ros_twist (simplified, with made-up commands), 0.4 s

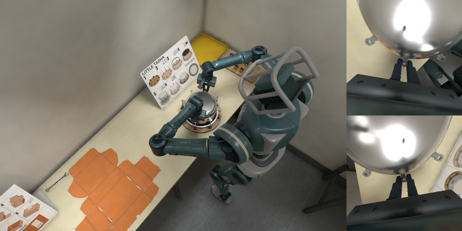R 466 -60 120, 0 0 -100, 85 52 0, 14. L 340 145 121, -1 0 -100, -85 -52 1, 14. Base. Camera -118 605 1381, 40 -27 -88, -65 -76 -6

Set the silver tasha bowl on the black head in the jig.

right_twist: {linear: {x: -0.001, y: 0.001, z: -0.016}, angular: {x: 0.00, y: 0.00, z: 0.00}}
right_gripper: {position: 0.000}
left_twist: {linear: {x: 0.000, y: -0.001, z: -0.016}, angular: {x: 0.00, y: 0.00, z: 0.00}}
left_gripper: {position: 0.000}
cmd_vel: {linear: {x: 0.000, y: 0.000}, angular: {z: 0.000}}
